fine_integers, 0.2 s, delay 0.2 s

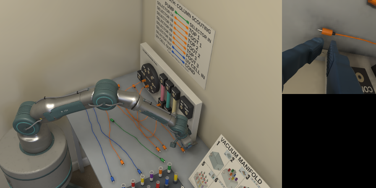R 664 -427 40, 35 9 -93, 13 98 14, 13. Base. Camera -201 -1169 1451, 44 58 -69, 79 -61 0
66390,-42661,4003,2133,27750,1636,1280,0,0,0

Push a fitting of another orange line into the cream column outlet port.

67120,-42476,2276,2090,27740,1634,1280,-4,0,2
